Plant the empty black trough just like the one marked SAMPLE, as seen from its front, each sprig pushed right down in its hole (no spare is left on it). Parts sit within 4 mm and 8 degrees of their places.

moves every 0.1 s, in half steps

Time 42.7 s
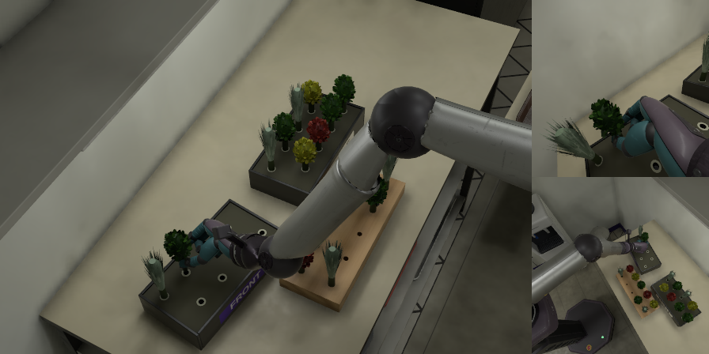C551 R448787429422561486485504599002t515534624i516557625m507544566r490541558l479539553e542683414

R503518501
R503516501
R503510501
hold
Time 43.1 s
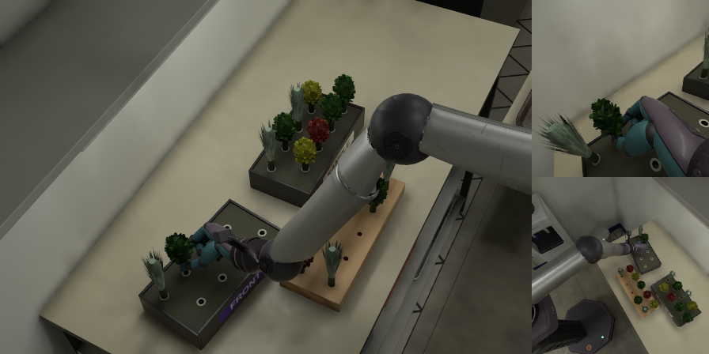C551 R448790429422561486485504599002t515534624i516557625m507544566r490541558l479539553e542686414

hold
hold
R504508499
R504516499
R504524499
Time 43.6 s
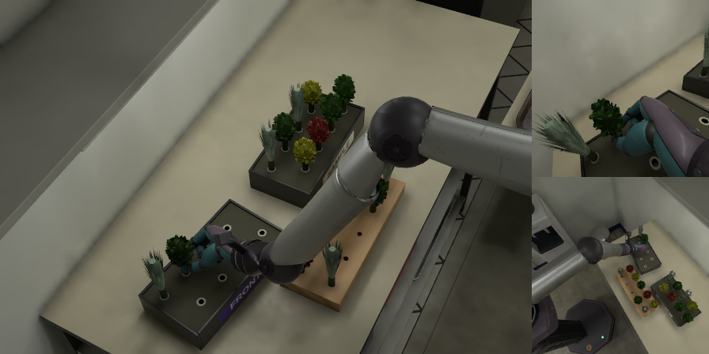C551 R448792429422561486485504599002t515534624i516557625m507544566r490541558l479539553e542687414

R503522501
R503514501
hold
R504500500
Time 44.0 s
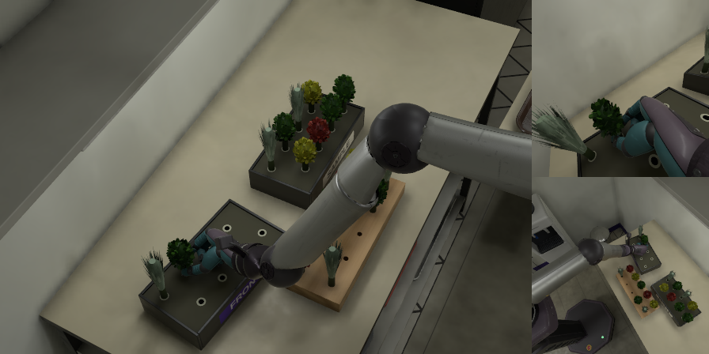C551 R448794429422561486485504599002t515534624i516557625m507544566r490541558l479539553e541690414

R503498501
hold
hold
Rt501504499i501496499
Rt501500500i500499500
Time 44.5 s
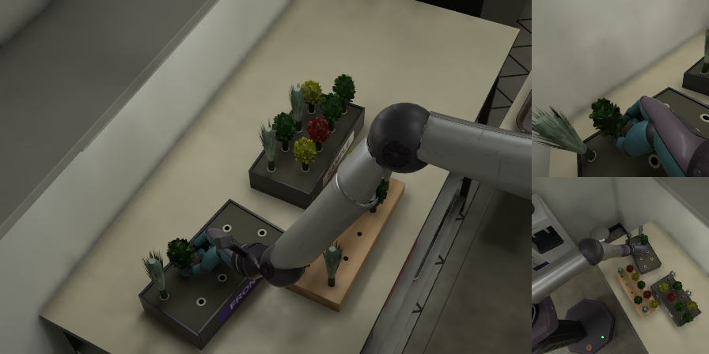C551 R448794429422561486485504599002t516533624i516558625m507544566r490541558l479539553e541690414

Rt500498500i500502500
Rt499496500i499504500
Rt499491500i499511500m500500502r500500502l500500502
Ri499511500m500501504r500498503l500500503
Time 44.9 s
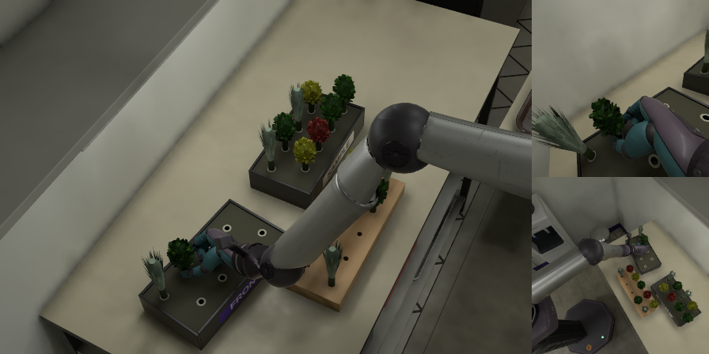C551 R448794429422561486485504599012t515527624i515565625m507544567r491541559l479539554e541690414

Rt500495500i500507500r500499506
Rt500499500m499501504
Rl500500502
Rr500500502
